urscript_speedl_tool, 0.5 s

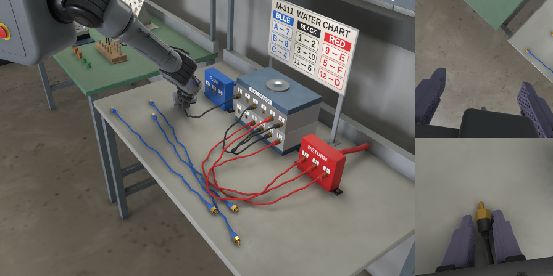R -121 971 1578, -16 70 69, 97 0 22, 25. L -655 332 1771, 0 100 0, 90 0 -44, 94. Base. Camera 1771, -1 59 80, 100 1 0

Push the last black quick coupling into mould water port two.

speedl(in_tool([0.019, 0.005, -0.029, -0.01, 0.00, 0.01]), a=5) # right
rq_move(254) # right
speedl(in_tool([0.000, 0.000, 0.000, 0.00, 0.00, 0.00]), a=5) # left
rq_move(0) # left
set_base([0.000, 0.000, 0.000])
